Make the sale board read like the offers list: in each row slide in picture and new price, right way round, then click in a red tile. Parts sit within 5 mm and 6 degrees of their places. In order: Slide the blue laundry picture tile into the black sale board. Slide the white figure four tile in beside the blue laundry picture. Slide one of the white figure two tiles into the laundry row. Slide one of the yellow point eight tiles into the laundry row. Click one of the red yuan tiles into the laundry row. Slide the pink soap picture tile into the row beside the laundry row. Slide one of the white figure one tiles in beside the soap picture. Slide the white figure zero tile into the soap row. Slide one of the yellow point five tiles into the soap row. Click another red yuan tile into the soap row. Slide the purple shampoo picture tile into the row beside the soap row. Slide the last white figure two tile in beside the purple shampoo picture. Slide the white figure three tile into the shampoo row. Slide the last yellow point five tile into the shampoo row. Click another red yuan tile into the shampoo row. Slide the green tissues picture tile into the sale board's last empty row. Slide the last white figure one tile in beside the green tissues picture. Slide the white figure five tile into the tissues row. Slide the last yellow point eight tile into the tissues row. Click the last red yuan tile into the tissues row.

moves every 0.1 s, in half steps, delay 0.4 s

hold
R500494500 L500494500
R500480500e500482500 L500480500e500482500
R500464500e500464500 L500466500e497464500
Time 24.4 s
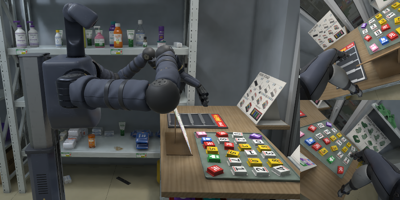C515 R540570507500600500599500512096t515488623i521606624m504606625r487607622l472604602e510543425 L524580612500600500401500487096t515512623i521394624m504394625r488393622l472396602e447576651

R498458499e500456500 L498458499e497456500
R498466499e500464500 L498464499e497462500
R500478500e500478500 L500478500e499476502
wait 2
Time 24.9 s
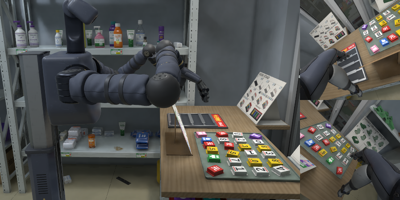C515 R540565507500600500599500513096t515488623i521606624m504606625r487607622l472604602e510539425 L524574612500600500401500487096t515512623i521394624m504394625r488393622l472396602e447572650

hold
hold
hold
L471478504
L440458509
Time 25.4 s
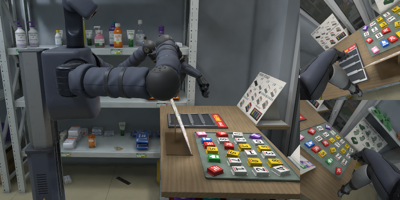C515 R540561507500600500599500512096t515488623i521606624m504606625r487607622l472604602e510534425 L524571612500600500401500487096t515512623i521394624m504394625r488393622l472396602e447566651

R497500500 L417452508e433446532
L408456500e412424535
L410468492e413434525
L425482486e425452515
L458494488e459472505
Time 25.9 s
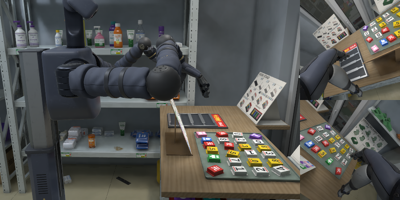C515 R540561507500600500599500512096t515488623i521606624m504606625r487607622l472604602e510534425 L516565613500600500401500487096t515512623i521394624m504394625r488393622l472396602e443563653

Le485490503
hold
hold
hold
L497500500
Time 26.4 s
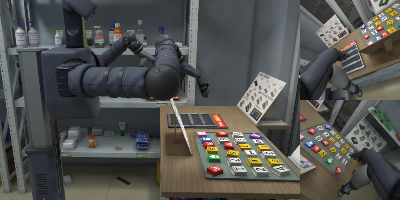C515 R540561506500600500599500512096t515488623i521606624m504606625r487607622l472604602e510534425 L498559610501600500401501487096t515512623i521394624m504394625r488393622l472396602e423549658

B498500503
L500500500 B494500512
B488500524
B482499538
R495496503 B475499549
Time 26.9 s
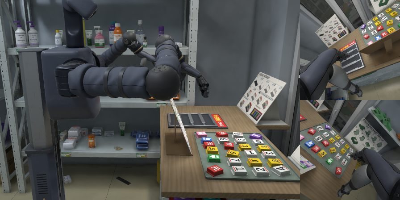C515 R540561507500600500599500512096t515488623i521606624m504606625r487607622l472604602e510534425 L498559611500600500401500487096t515512623i521394624m504394625r488393622l472396602e423549658

L493498502 B470498558
R496498502 L494498500 B467498565
L496498499 B464498571
B462497574
B461497577
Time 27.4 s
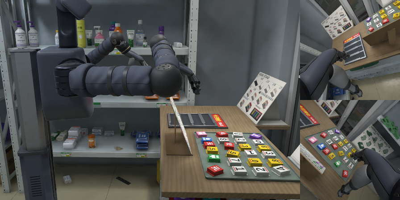C515 R532561521500600500597500525096t515488623i521606624m504606625r487607622l472604602e512534434 L477559619500600500403500475096t515512623i521394624m504394625r488393622l472396602e401549657

B461497576
B463497571
B466498567
B469498559
B474498550
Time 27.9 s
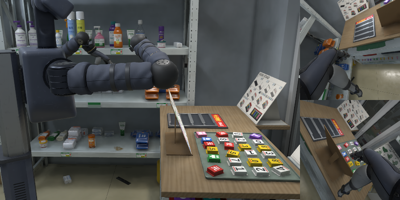C515 R506561549500600500586500551096t515488623i521606624m504606625r487607622l472604602e512534459 L427559628500600500414500449096t515512623i521394624m504394625r488393622l472396602e345550644

B480499540
R503500500 L504500501 B486499527
R506502500 B492499516
R507502498 L507500501 B499500506
B508500502
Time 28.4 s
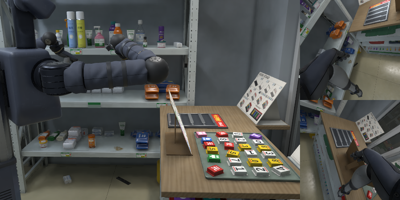C515 R481561565500600500573500569096t515488623i521606624m504606625r487607622l472604602e506534480 L385559624501600500428500431096t515512623i521394624m504394625r488393622l472396602e300550620

B517500504
B527500508
B536500511
B544500513
B551501515
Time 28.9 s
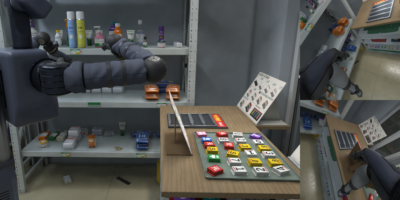C515 R478561567500600500570500571096t515488623i521606624m504606625r487607622l472604602e505534485 L380559623500600500430500428096t515512623i521394624m504394625r488393622l472396602e292548614

B557501516
B562501514
B566501514
L502502501 B569501515
B570501515
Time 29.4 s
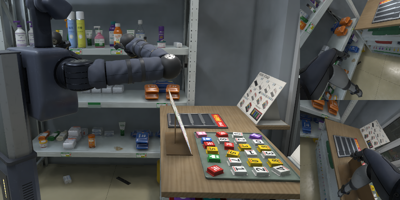C515 R490561588500600500567500574096t515488623i521606624m504606625r487607622l472604602e519534504 L391559640500600500433500426096t515512623i521394624m504394625r488393622l472396602e302548626

B569501515
B567501515
B564501514
B560501513
B555501512
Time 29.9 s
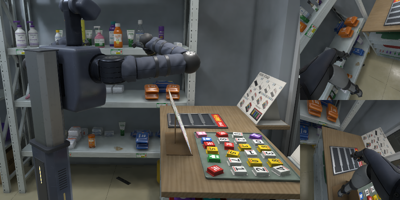C515 R510561622500600500563500578096t515488623i521606624m504606625r487607622l472604602e543534538 L408559668500600500437500422096t515512623i521394624m504394625r488393622l472396602e319549648

B548501510
B540500508
B531500506
B522500505
B513500504
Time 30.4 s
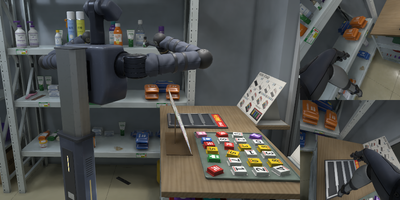C515 R526561653500600500559500581096t515488623i521606624m504606625r487607622l472604602e563534572 L421559694500600500441500419096t515512623i521394624m504394625r488393622l472396602e334549670

hold
hold
hold
hold
hold
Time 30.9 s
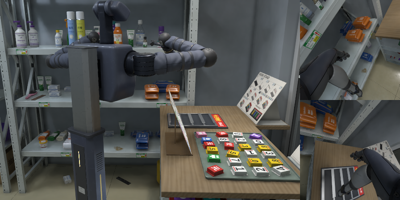C515 R532561666500600500557500582096t515488623i521606624m504606625r487607622l472604602e572534588 L426559704500600500443500418096t515512623i521394624m504394625r488393622l472396602e341549680

hold
hold
hold
hold
hold
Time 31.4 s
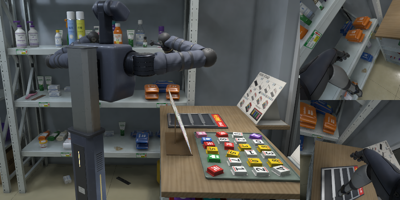C515 R532561665500600500557500582096t515488623i521606624m504606625r487607622l472604602e572534588 L426559704500600500443500418096t515512623i521394624m504394625r488393622l472396602e341549680

Ri501500500m501500500r500484501l500495502
Ri502500500r500456492l502471507
Rm502500500r502438465l506442491
Ri502500500r503452448l507441463
Rr503478457l505466455
Rl501493468
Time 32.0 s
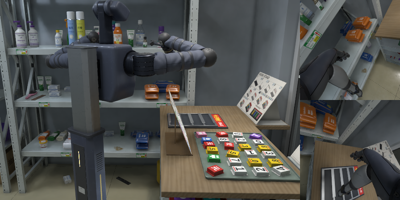C515 R532561665500600500557500582096t515488623i521606624m504606625r487603622l472603603e572534588 L426559704500600500443500418096t515512623i521394624m504394625r488393622l472396602e341549680

Rr500500495l500501489
Rr500500496l501500495
R498500499
R494502500500500506500l500500498
R487506500501502511500l500500499e501498496
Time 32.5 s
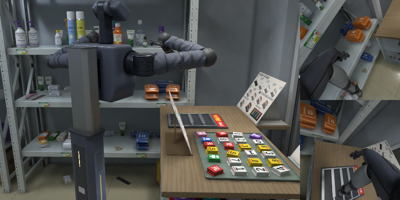C515 R532561665500600500557500582096t515488623i524605624m506606625r490540570l479539565e572534588 L426559704500600500443500418096t515512623i521394624m504394625r488393622l472396602e341549680

R482510500500504518500e501498496
R473512498499504526500e502496491
R466514497498506533500e502500491
R459514496499508538500e503496487
R451512495497512547500e506494481
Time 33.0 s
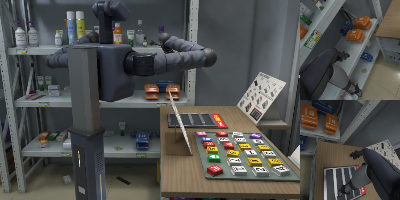C515 R530562665496600500558502582096t515488623i524605624m506606625r490540567l479539560e572534587 L426559704500600500443500418096t515512623i521394624m504394625r488393622l472396602e341549680

R446506493496516554500e504498483
R440498493493522560500e504496483
R439490495490526567500e505494478
R439480498486532575500e505498478
R442466500482538579500e506496474
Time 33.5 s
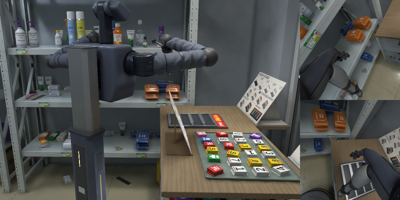C515 R519565664464593500559523577096t515488623i524605624m506606625r490540566l479539560e573533584 L426559704500600500443500418096t515512623i521394624m504394625r488393622l472396602e341549680

R451454505478544584500e506494471
R463442513473548590500e506500471
R481432523469554595500e506498468
R500428531464558598500e503496471
R523426541460560602500e503500471
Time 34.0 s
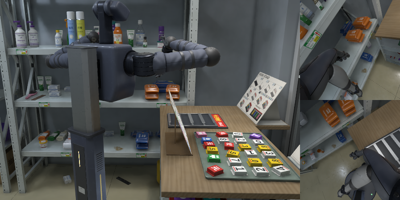C515 R500560663416554508548567557096t515488623i524605624m506606625r490540566l479539560e574532579 L426559704500600500443500418096t515512623i521394624m504394625r488393622l472396602e341549680

R548432546457562606500e503500469
R573440549455566609500e503500466
R596454551451566610500e503500466
R616474546452566612500e503504466
R632494539454566613500e502502467
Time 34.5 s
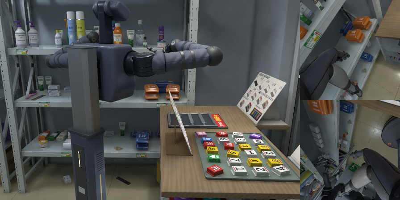C515 R497539672416482550489598517096t515488623i524605624m506606625r490540566l479539560e575531572 L426559704500600500443500418096t515512623i521394624m504394625r488393622l472396602e341549680

R641516526456566613500
R644538513458568611500
R640556496459568610500
R633570479463568605500
R619584465467568601500
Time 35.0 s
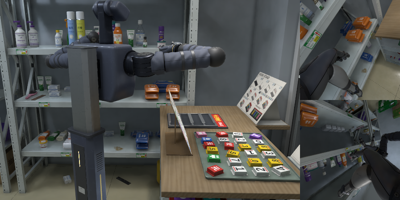C515 R527528687497469595413548513096t515488623i524605624m506606625r490540566l479539560e576530563 L426559704500600500443500418096t515512623i521394624m504394625r488393622l472396602e341549680

R604592452471568596500e498502472
R586594442473566590500e497496476
R568590432474564583500e497498476
R551586428476562574500e497502479
R537582429477558567500e497502482
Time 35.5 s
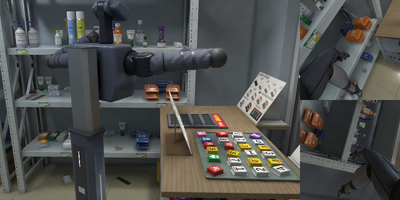C515 R566547684556535575429473565096t515488623i524605624m506606625r490540566l479539560e576531555 L426559704500600500443500418096t515512623i521394624m504394625r488393622l472396602e341549680

R524572431478554560500e497500485
R515562434480550551500e497502485
R507554440482544543500e498502487
R500546448484538537500e498500490
R498534456487532531500
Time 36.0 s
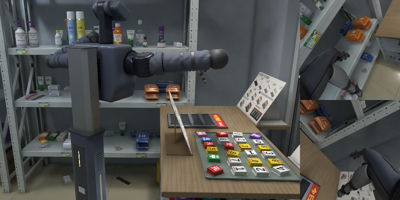C515 R583573665539587530505466594096t515488623i524605624m506606625r490540566l479539560e575531548 L426559704500600500443500418096t515512623i521394624m504394625r488393622l472396602e341549680

R497524466489524522500
R498518475491516516500
R497512485494510510500
hold
hold
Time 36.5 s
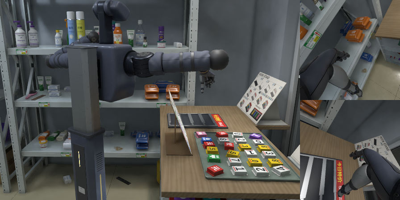C515 R584588648508600505550492586096t515488623i524605624m506606625r490540566l479539560e575532544 L426559704500600500443500418096t515512623i521394624m504394625r488393622l472396602e341549680

hold
hold
R495502490500492500500t500505501i500491501m500494500
R487506478500484500500t500512501i500485501m500488500
R477514462500470500500i500486500m500488500
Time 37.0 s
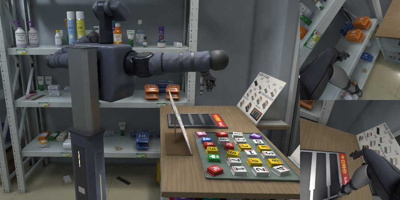C515 R583591644500600500557500582096t515488623i524605624m506606625r490540566l479539560e575532544 L426559704500600500443500418096t515512623i521394624m504394625r488393622l472396602e341549680

R472520447500456500500t500513500i500489500m500488500
R465524436502446501500t500513500i500495500m500488500
R463526429502440501500t500507500i500494500m500489500
R464528428500438500500t500506500i500495500m500495500
R467530427500436500500t500506500i500497500m500498500l500500499
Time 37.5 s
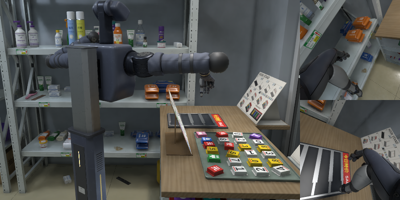C515 R580593639500600500543500590078t515499624i524590625m506595625r490540566l479539560e573534538 L426559704500600500443500418096t515512623i521394624m504394625r488393622l472396602e341549680

R473530427500436500500t501523497i499490499m500491498r500500498l500500498
R479530427500438500500t500505500i500497500m500497500r500500499l500500499
R484530426499438502500t500496500i500501500m500501500
R488532424499436502500l500500501
R494532421499436502500
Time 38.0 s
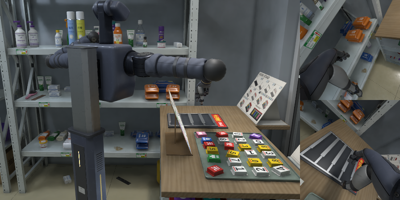C515 R571600619500600500488500599056t515512624i524582625m506583625r490540566l479539560e566539520 L426559704500600500443500418096t515512623i521394624m504394625r488393622l472396602e341549680

R498534422500436500500t500497500e489508491
R504534422500436500500e495508496
R508536420498438499500r500500501e499504502
R513538419498438499500e503500505
R515540421497438500500e507500511
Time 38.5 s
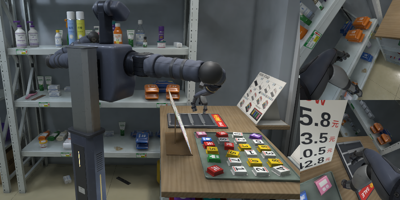C515 R567608599500600500436499577054t515512624i524582625m506582625r491540565l479539559e560541511 L426559704500600500443500418096t515512623i521394624m504394625r488393622l472396602e341549680

R516546429497442500500
R516552438498450499500
R512550452498464499500
R508540470498476499500
R505522485498488499500
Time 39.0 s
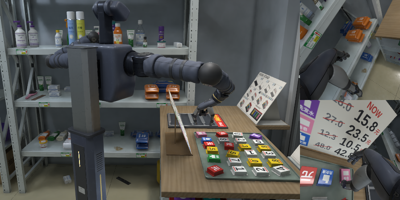C515 R570619578499600501405499530055t515511624i524582625m506582625r491540566l479539560e560542511 L426559704500600500443500418096t515512623i521394624m504394625r488393622l472396602e341549680

hold
hold
R500500500500500500500
hold
hold
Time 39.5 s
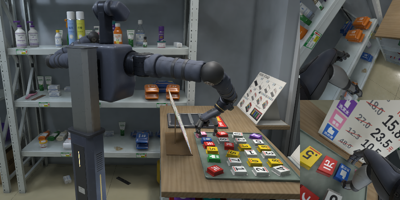C515 R573628569500600500400500506055t515511624i524582625m506582625r491540566l479539560e562542514 L426559704500600500443500418096t515512623i521394624m504394625r488393622l472396602e341549680

R499514502500498500500
R499528502
R500530500
R500522500
R500512500
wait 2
